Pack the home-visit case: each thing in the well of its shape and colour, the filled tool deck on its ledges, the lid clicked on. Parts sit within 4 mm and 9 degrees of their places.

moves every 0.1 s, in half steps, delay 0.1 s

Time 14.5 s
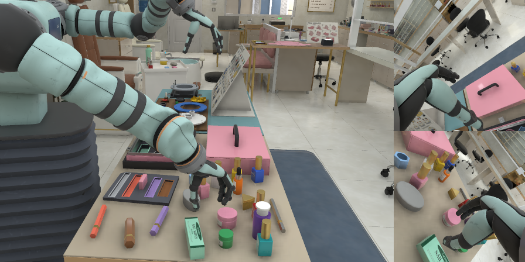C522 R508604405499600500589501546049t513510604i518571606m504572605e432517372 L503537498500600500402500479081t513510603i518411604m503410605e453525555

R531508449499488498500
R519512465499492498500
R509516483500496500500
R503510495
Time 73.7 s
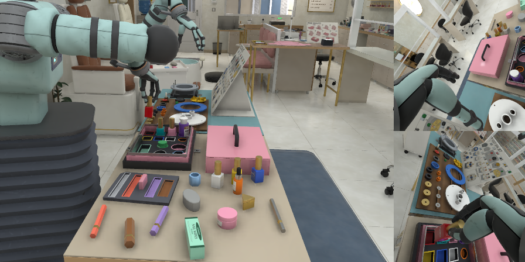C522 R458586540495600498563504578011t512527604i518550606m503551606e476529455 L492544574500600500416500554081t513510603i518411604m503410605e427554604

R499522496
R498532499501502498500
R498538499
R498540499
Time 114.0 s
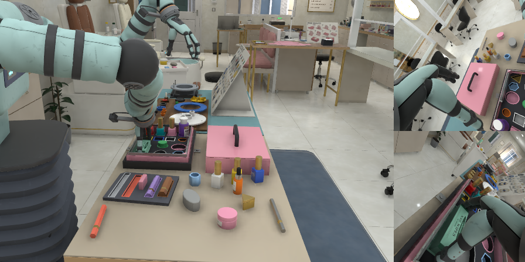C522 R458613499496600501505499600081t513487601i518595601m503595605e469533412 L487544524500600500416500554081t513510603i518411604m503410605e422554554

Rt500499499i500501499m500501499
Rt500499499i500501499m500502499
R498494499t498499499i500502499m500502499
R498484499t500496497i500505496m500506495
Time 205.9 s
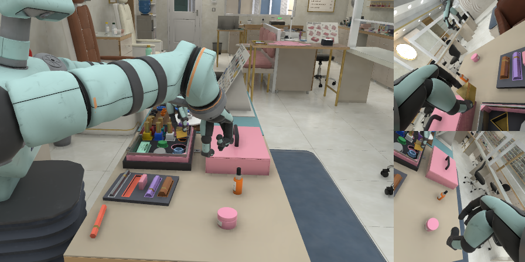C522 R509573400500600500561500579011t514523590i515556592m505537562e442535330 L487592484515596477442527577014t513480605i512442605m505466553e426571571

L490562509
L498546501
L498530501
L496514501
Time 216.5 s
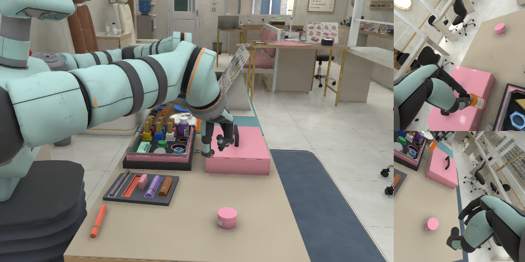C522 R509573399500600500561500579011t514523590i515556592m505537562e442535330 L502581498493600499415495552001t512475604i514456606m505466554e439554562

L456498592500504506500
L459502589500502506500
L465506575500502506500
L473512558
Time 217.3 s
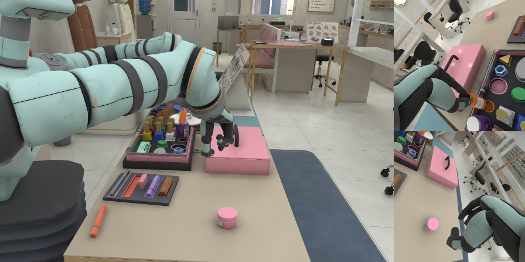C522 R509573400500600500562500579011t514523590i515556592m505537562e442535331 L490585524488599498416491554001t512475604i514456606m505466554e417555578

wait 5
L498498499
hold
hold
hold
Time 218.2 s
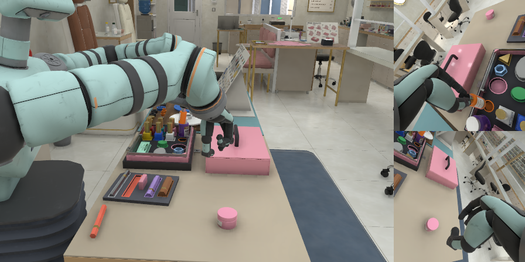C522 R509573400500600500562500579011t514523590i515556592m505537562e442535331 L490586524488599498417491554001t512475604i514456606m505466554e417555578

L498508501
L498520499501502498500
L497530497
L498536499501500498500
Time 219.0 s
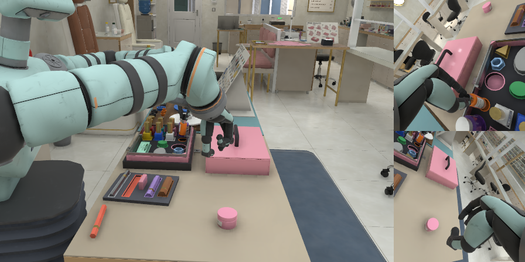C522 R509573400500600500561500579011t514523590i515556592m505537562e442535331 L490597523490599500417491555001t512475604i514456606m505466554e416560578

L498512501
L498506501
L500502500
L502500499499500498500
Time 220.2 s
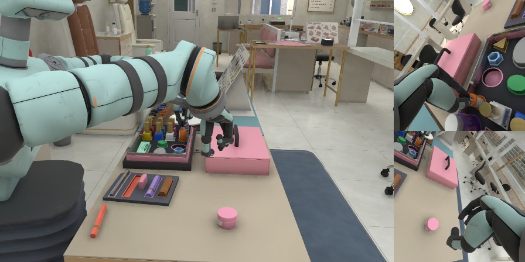C522 R509573400500600500562500579011t514523590i515556592m505537562e442535331 L489602524500600499416500555001t512475604i514456606m505466554e411564580

L498504499t501494499i501506498
L498508499t500501500i500501500
L498506501i500499500
Lt500502500i500499500
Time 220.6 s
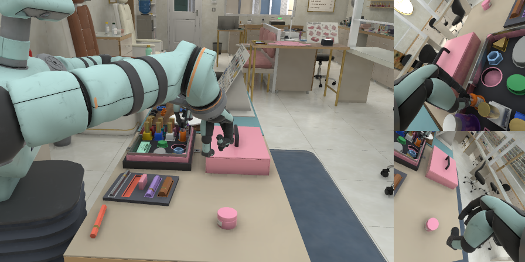C522 R509573400500600500561500579011t514523590i515556592m505537562e442535331 L489603523500600499416500555002t512475605i514455606m505466554e411564580

Lt500502500i500498500
L498492499t500502500i499493501
L498480499t501504499i499487499m500499503
L498468499i498486499m501499505
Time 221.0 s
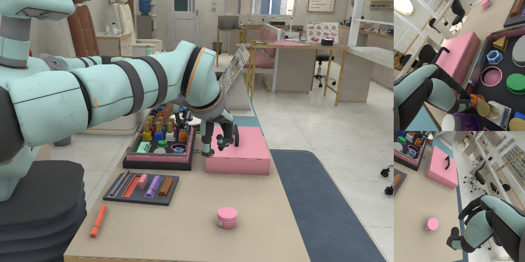C522 R509573400500600500562500579011t514523590i515556592m505537562e442535331 L489603523500600499416500555005t512478605i514456606m505466554e411564580

L495456489502502499500t501500500i499492499
L488448474502506499500t500497501i499497500
L479452450501512498500t500495500i500501500m500499503
L469462430503516497500t500496500m500499503
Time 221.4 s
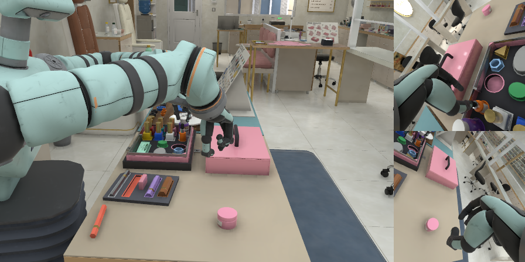C522 R509573400500600500562500579011t514523590i515556592m505537562e442535331 L488595521500600500417500556013t512480604i512444606m506465559e412560580

L469476428503518497500
L474488439503516497500
L481500456501510498500m500499501
L488506472500506500500
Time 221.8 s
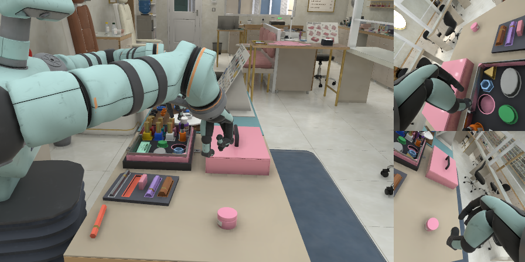C522 R509573399500600500562500579011t514523590i515556592m505537562e442535331 L482590506503600503425500566009t513476604i513445605m506464562e419559577

L492504488500504500500
hold
L498498501
hold
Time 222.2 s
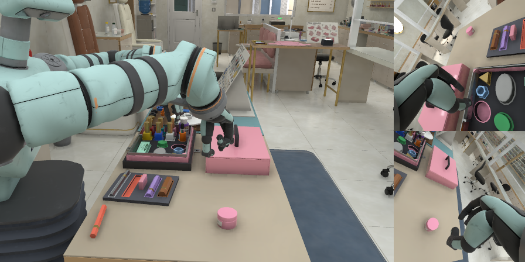C522 R509573400500600500561500579011t514523590i515556592m505537562e442535331 L481591502503600503427500568009t513476605i513445605m506463562e420560576

L498496501
R496486499e505498503 L496486501e499488498
R494468500e504486501 L496468499e494468495
R494452500e504472501 L496454499499500498500e490450493
R494444500499500498500e505468503 L494444500e487442491
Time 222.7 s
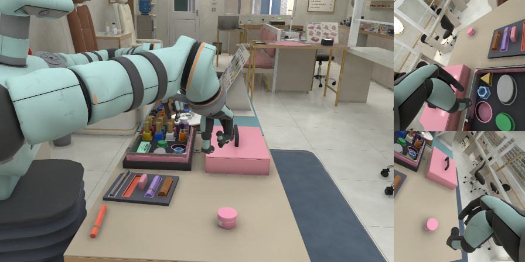C522 R509570400500600500561500579011t514523590i515556592m505537562e442533330 L481588502503600503427500568009t513476605i513445605m506463562e420556576

R496440499e507470504 L496442501e491442490
R500448500e508470506 L498448501e493446490
R501458502e506470507 L500458500e493452492
R501464502e506474505 L501464502e493460492
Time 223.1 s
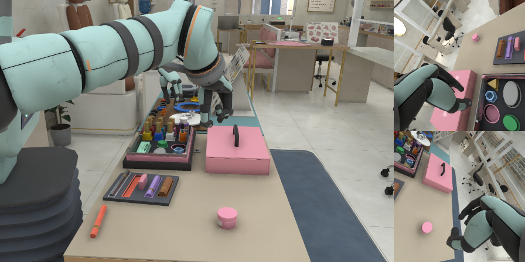C522 R508558399501600500561500579011t514523590i515556592m505537562e442526331 L480575502504600503427501569009t513476605i513445605m506463562e417543574

R501462502500500500500e506476505 L501462502e495460491
R500460500e506476507 L498460501e495458491
R498470501500500500500e506482507 L498468501e495464491
R498486501e507492504 L498486501501500502500e498478492
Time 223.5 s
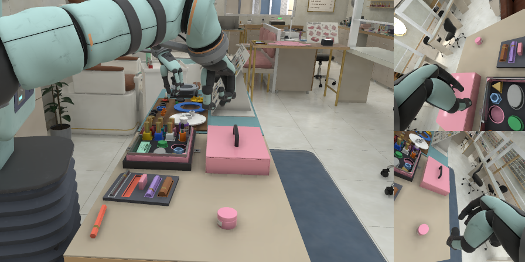C522 R509550399500600500561500579011t514523590i515556592m505537562e442520332 L481567502504600503427501568009t513476605i513445605m506463562e415533572

R501496502
R501500502 L500500500
hold
R498494501500500500500
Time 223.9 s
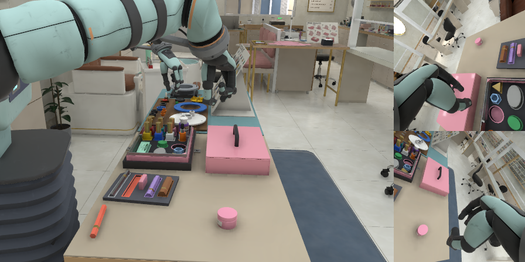C522 R509549400500600500561500579011t514523590i515556592m505537562e443519332 L481566502502600503427500568009t513476605i513445605m506463562e415530571

hold
Lt500502500i500496500m500500501
Lt500516502i500481500m499497510
Lt499533499i501462495m497474531
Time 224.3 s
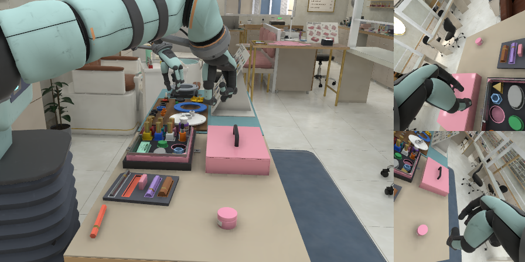C522 R509549400500600500561500579011t514523590i515556592m505537562e443519332 L481566502503600503427500568010t513476605i513444605m506463562e415530572

R498496501 Lt500545489i501454486m496449532
Lt500540483i503465485m497431515
Li505480489m501448499
Lt500511491i504492495m502473493
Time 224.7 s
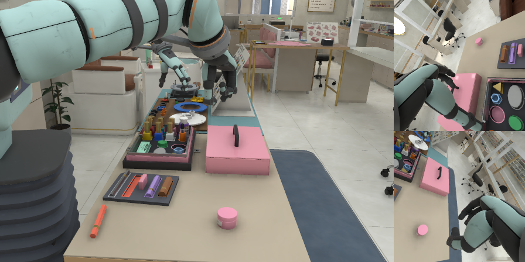C522 R509549400500600500561500579011t514523590i515556592m505537562e443519332 L481566502503600503427500568081t512520598i514398595m502417598e415530571

hold
Li501501501m500499500
L493494490499502498500t500499501i500503502m500501501
L485492471501506498500t500496503i500505503m500503501
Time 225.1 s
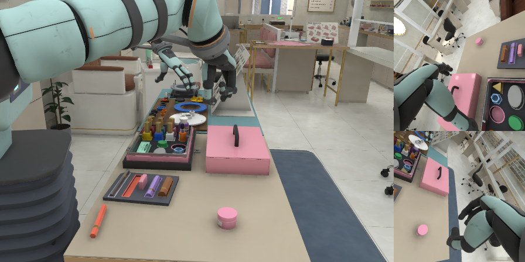C522 R509549399500600500561500579011t514523590i515556592m505537562e443519332 L481566502503600503427500568081t512531590i518390590m503390592e415530572

L476492449503512497500t500499501i500501500m500501500
L471496431503516497500i500499499
L467500416503520495500m500499500
L462504407503522495500
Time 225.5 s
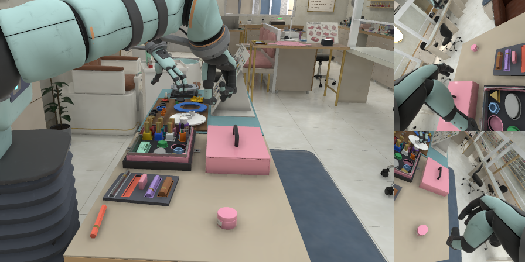C522 R509549400500600500561500579011t514523590i515556592m505537562e443519332 L477565492505600505433500574081t513529591i518393592m503392592e419530568

L459508404503522495500
L459512404503522495500
L459516404501522496500
L459518406501522496500
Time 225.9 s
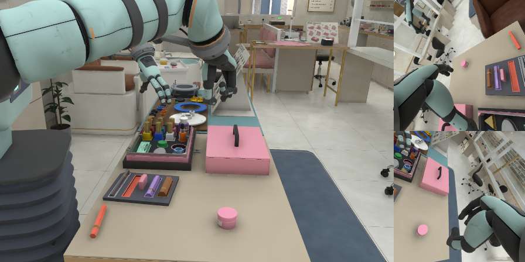C522 R509549399500600500561500579011t514523590i515556592m505537562e443519332 L469568471510599506446500584081t513529591i518392591m503391592e431532558

L460522408500524494500
L460526408500522494500
L461532410500522494500
L461538411500522494500
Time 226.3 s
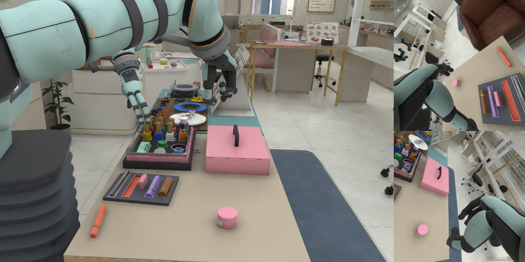C522 R509549399500600500561500579011t514523590i515556592m505537562e443519332 L461573449515599506461500592081t513529591i518392591m503391592e441536542

L464542415500520494500
L465548419500520494500
L466556422499520496500e506558427
L468562426499518496500
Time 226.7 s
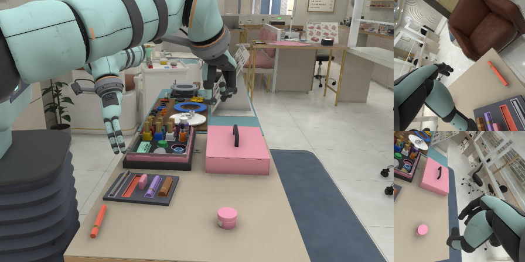C522 R509549399500600500561500579011t514523590i515556592m505537562e443519332 L454583430520598504477500597081t513529591i518392591m503391592e447544524

L473570437498514494500
L476576449498512494500
L480574462499510496500
L489568476499506498500
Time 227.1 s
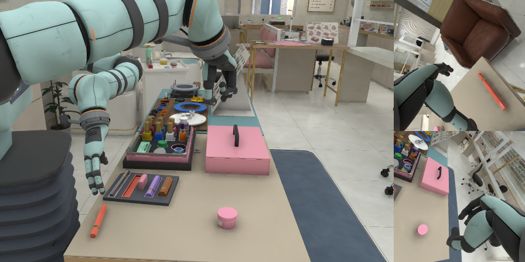C522 R509549399500600500561500579011t514523590i515556592m505537562e443519332 L448599415523597502488501599081t513529591i518392591m503391592e445557510

L495556489
L497540497498502499500
L498522499
L496506501
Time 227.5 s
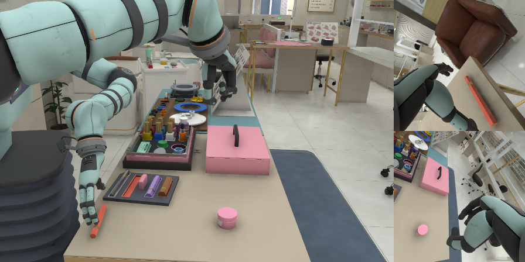C522 R509549399500600500561500579011t514523590i515556592m505537562e443519332 L446612411524597501492501600081t513529591i518392591m503391592e442565507

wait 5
L499496502
hold
hold
L499498502
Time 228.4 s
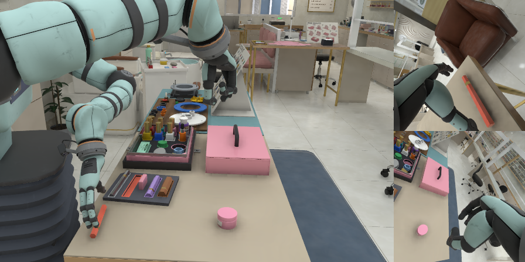C522 R509549399500600500561500579011t514523590i515556592m505537562e443519332 L446613411524597500492502600081t513529591i518392591m503391592e441565507

L499506502502500501500
L499516502
L498520501
L498520501
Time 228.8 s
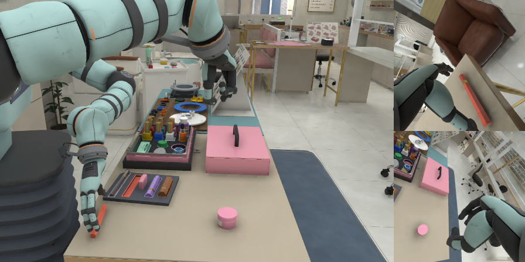C522 R509549399500600500561500579011t514523590i515556592m505537562e443519332 L446616411524597501492500600081t513529591i518392591m503391592e441566507

L498516501
L499512502
hold
hold
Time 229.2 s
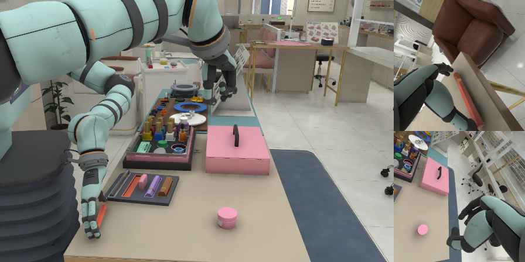C522 R509549399500600500561500579011t514523590i515556592m505537562e443519332 L446620411524597501492501600081t513529591i518392591m503391592e439568507

L498498501
hold
Lt500498503i500502502m500503503
Lt500492506i500507506m500508506
Lt500489508i500511508m500511508
Lt500497503i500501501m500501500
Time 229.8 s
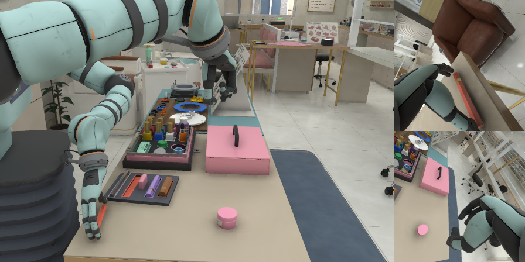C522 R509549399500600500561500579011t514523590i515556592m505537562e443519332 L447620411524597501492501600081t512527594i518394594m503394595e439569507

Lt500505496i500501501m500501501
Li500502501m500501500
Lt500500499i500506503m500504502
Lt500495503i500507503m500504502
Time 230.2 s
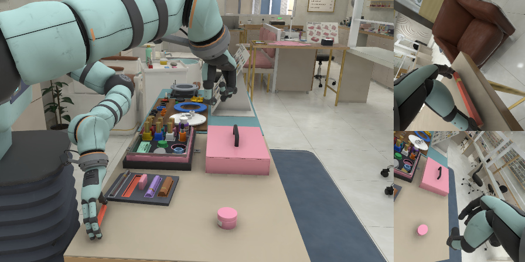C522 R509549399500600500561500579011t514523590i515556592m505537562e443519332 L447620411524597501492501600081t513526594i518398597m503399598e439569507

Lt500496503i500504503m500503503
Lt500499501i500499500m500499500
Lt500499500i500501500m500499499
Lt500496502i500505501m500501499
Li500506502
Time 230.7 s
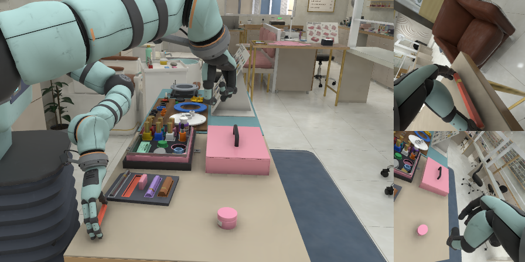C522 R509549399500600500561500579011t514523590i515556592m505537562e443519332 L447620411524597501492501600081t513524595i518401598m503402600e439569507

Lt500495503i500507504m500503502
Li500508504m500503502
hold
Lt501497501
Lm500500501
hold
Lt500499500
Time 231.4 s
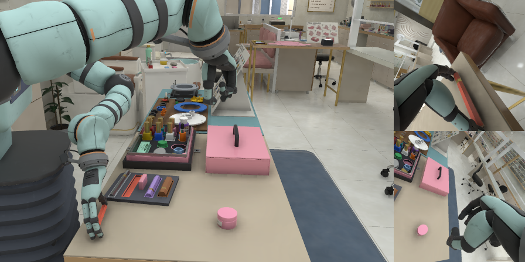C522 R509549399500600500561500579011t514523590i515556592m505537562e443519332 L447620411524597501492501600081t513520598i518401598m503405602e439568507

Li499508503m500498500
hold
hold
Li500509504m500498500
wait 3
L496488501
L497476505
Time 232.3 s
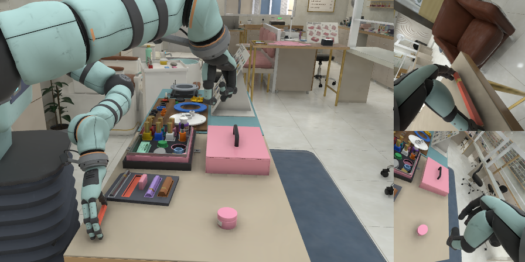C522 R509549399500600500561500579011t514523590i515556592m505537562e443519332 L446619411524597501492500600081t513520597i518401598m503402602e439568507

L502462514
L508454527500504500500
L513458550498506501500
L519464571498508501500
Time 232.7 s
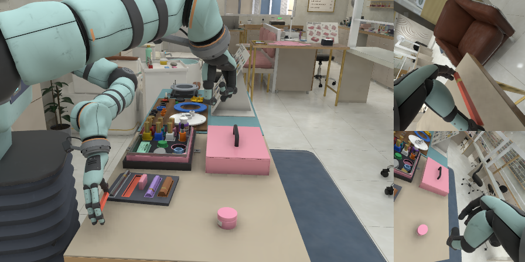C522 R509549399500600500561500579011t514523590i515556592m505537562e443519332 L448612415524597501494501600081t513520597i518401598m503402602e442564510

L525474584498512501500
L527484590498512501500
L527492590498512501500
L524498587498512501500
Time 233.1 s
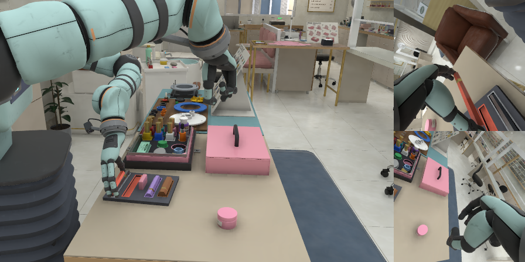C522 R509549400500600500561500579011t514523590i515556592m505537562e443519332 L454607434524597497502503600081t513520597i518401598m503402602e442557528

L520508573498508501500
L517514558500506500500
L511518536500504500500
L503518518
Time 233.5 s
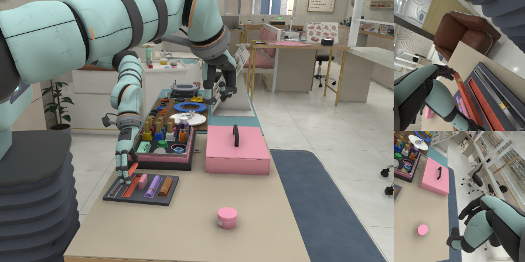C522 R509548399500600500561500579011t514523590i515556592m505537562e443519332 L458609448524597494508504600081t513520597i518401598m503402602e438552543

L500510506
L499502502
hold
hold
L496506501
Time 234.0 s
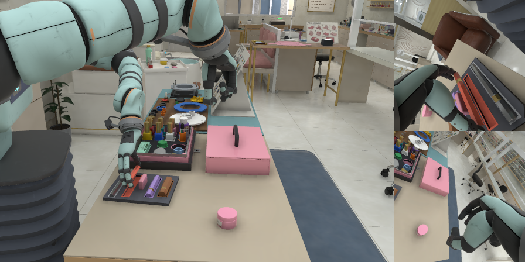C522 R509549399500600500561500579011t514523590i515556592m505537562e443519332 L459612449523597494508504600081t513520597i518401598m503402602e436553544

L496514501501502502500
L498516501
L498514501
L498510501
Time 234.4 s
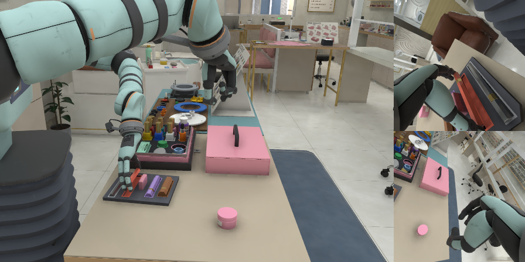C522 R509549399500600500561500579011t514523590i515556592m505537562e443519332 L458615449522597494509504599081t513520597i518401598m503402602e436554543

L498504501
L496502501
L497502503
hold
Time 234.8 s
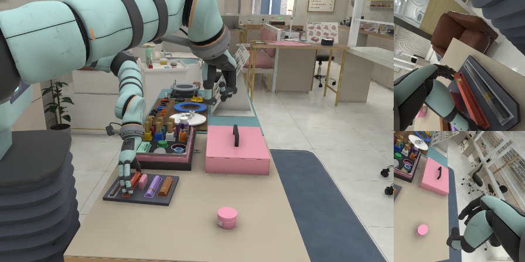C522 R509549399500600500561500579011t514523590i515556592m505537562e443519332 L459617449522597494509504599081t513520597i518401598m503402602e436556543

L499498504
L499500502504500499500
L498504501508500498500
L496502501506500498500
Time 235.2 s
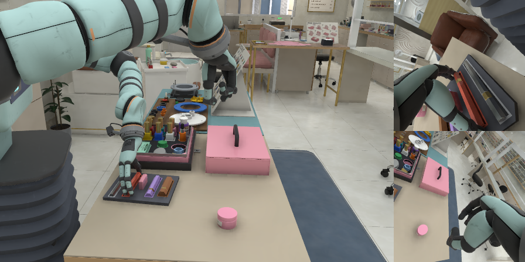C522 R509549399500600500561500579011t514523590i515556592m505537562e443519332 L459617450523597495509503600081t513520597i518401598m503402602e436556543

L496498501
Lm501499501
Lm502500501
hold
Rt500497504i499503505m500500504 Lm502500501
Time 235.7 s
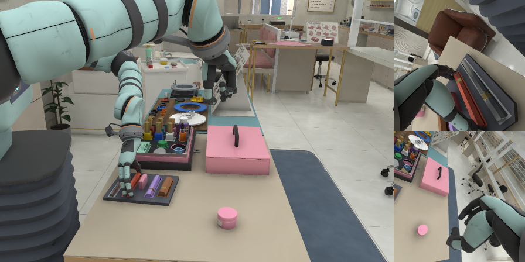C522 R509549399500600500561500579011t514523590i515556592m505537562e443519332 L459618450523597497509501600081t513520597i518401598m503401603e436556542

Rt500489511i499514512m499504520 L498500501502500499500m503499500
Rt501479514i501525513m498524537
Rt499474509i502525507m498544537
Rt499478502i504518500m499544522
